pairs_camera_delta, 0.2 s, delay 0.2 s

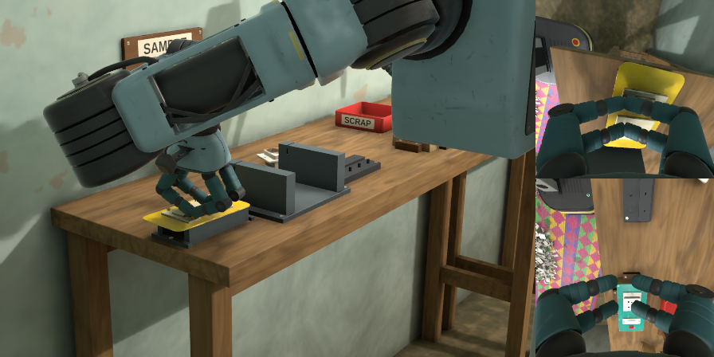R 260 -176 1501, 0 95 31, -79 -19 58, 14, tips 19 -15 109, 19 15 109, -19 15 109, -19 -15 110. L -96 53 1149, -1 91 42, -88 -21 42, 0, tips 19 5 109, 19 -7 109, -19 -5 108, -19 5 108. Base. Camera 434, 0 -95 -31

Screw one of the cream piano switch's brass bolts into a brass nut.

R: position x=+0 y=+0 z=+0 rotation rx=-0.1 ry=+0.0 rz=+0.0 grip=-1 thumb thumb_x=+0 thumb_y=+0 thumb_z=+0 index index_x=+0 index_y=+0 index_z=+0 middle middle_x=+0 middle_y=+0 middle_z=+0 ring ring_x=+0 ring_y=+0 ring_z=+0 | L: position x=+10 y=+6 z=-17 rotation rx=-1.7 ry=+62.6 rz=+19.2 thumb thumb_x=+0 thumb_y=-12 thumb_z=-10 index index_x=+0 index_y=+17 index_z=-16 middle middle_x=+0 middle_y=+16 middle_z=-15 ring ring_x=+0 ring_y=-15 ring_z=-14 | base forward=+0 left=+0 turn_left=+0.0
